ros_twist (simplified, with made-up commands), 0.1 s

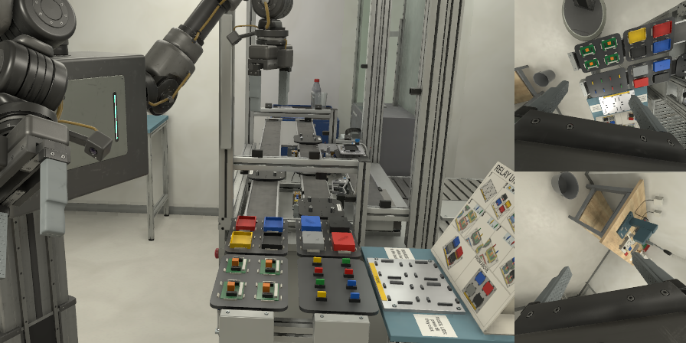R 494 -413 382, 51 -48 -71, 81 0 58, 110. L 375 293 437, 0 0 -100, 0 100 0, 110. Base. Camera 942 -723 598, -49 83 -26, 86 51 2

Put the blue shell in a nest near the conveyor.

right_twist: {linear: {x: 0.000, y: 0.000, z: 0.000}, angular: {x: 0.00, y: 0.00, z: 0.00}}
right_gripper: {position: 0.110}
left_twist: {linear: {x: 0.000, y: 0.000, z: 0.000}, angular: {x: 0.00, y: 0.00, z: 0.00}}
left_gripper: {position: 0.110}
cmd_vel: {linear: {x: 0.020, y: 0.000}, angular: {z: 0.57}}
